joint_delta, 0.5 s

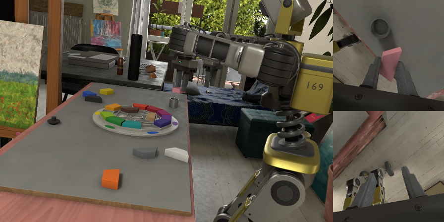R joints 104 80 -101 124 94 -91 -126, 341 -328 984, 0 0 -100, -18 -98 0, 48. L joints 95 -12 -92 66 96 -89 -42, 413 -137 984, 0 0 -100, 87 -50 0, 28. Torso joints 419. Base. Camera 4 1116 1266, 33 -90 -29, -92 -38 12

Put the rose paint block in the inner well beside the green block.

R500498500500500500502500 L500502500502500500500498 B500500592
